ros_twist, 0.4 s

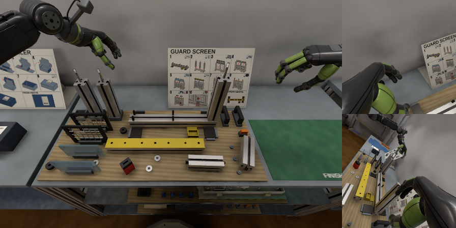R 465 -341 345, 12 32 -94, 32 88 34, 46, tips 15 16 124, 23 77 125, 6 77 125, -10 40 66, -21 39 59. L 622 204 328, 0 -42 -91, -100 2 -1, 58, tips 15 -10 124, 24 -83 125, 6 -83 125, -10 -40 66, -22 -39 60. Base. Head 0 49. Camera 102 -1 625, 66 0 -75, 0 -100 0

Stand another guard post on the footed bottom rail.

right_twist: {linear: {x: -0.001, y: 0.001, z: 0.000}, angular: {x: 0.00, y: 0.00, z: 0.00}}
right_gripper: {position: 0.046}
right_thumb: {thumb_x: 0.000, thumb_y: 0.000, thumb_z: 0.000}
right_index: {index_x: 0.000, index_y: 0.000, index_z: 0.000}
right_middle: {middle_x: 0.000, middle_y: 0.000, middle_z: 0.000}
right_ring: {ring_x: 0.000, ring_y: 0.000, ring_z: 0.000}
right_little: {little_x: 0.000, little_y: 0.000, little_z: 0.000}
left_twist: {linear: {x: 0.018, y: 0.227, z: -0.022}, angular: {x: 0.00, y: 0.00, z: 0.00}}
left_gripper: {position: 0.058}
left_thumb: {thumb_x: 0.000, thumb_y: 0.000, thumb_z: 0.000}
left_index: {index_x: 0.000, index_y: 0.000, index_z: 0.000}
left_middle: {middle_x: 0.000, middle_y: 0.000, middle_z: 0.000}
left_ring: {ring_x: 0.000, ring_y: 0.000, ring_z: 0.000}
left_little: {little_x: 0.000, little_y: 0.000, little_z: 0.000}
cmd_vel: {linear: {x: 0.000, y: 0.000}, angular: {z: 0.000}}
head: {pan: 0.00, tilt: 0.00}
